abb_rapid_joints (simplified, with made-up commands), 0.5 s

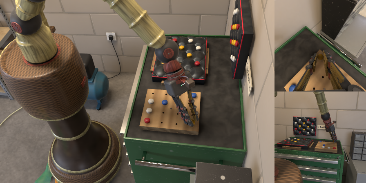R joints 16 39 12 85 -42 22 -114, 766 -281 43, 35 -36 -87, -71 -70 0, 22. Torso joints 334. Camera 769 -910 899, -20 64 -74, 98 18 -11
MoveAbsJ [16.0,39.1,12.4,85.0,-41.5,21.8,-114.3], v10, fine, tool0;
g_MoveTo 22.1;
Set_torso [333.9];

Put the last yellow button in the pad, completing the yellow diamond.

MoveAbsJ [12.1,32.2,12.8,91.8,-39.9,20.1,-118.4], v150, fine, tool0;
g_MoveTo 0.0;
